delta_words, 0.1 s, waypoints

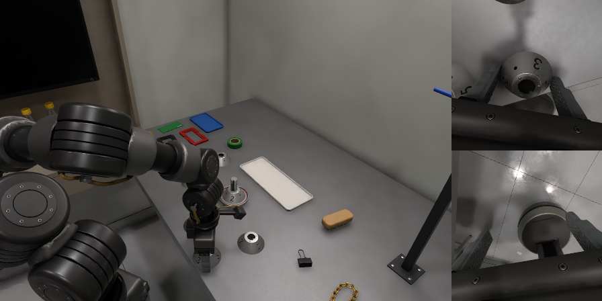R -157 490 195, 0 100 0, -40 0 -92, 110. L -51 660 490, 0 100 0, -1 0 -100, 74. Camera 674, 0 56 83, 100 0 0

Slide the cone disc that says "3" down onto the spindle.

R left 1 L right 2 up 60 away 7 tipaway 0 close 2
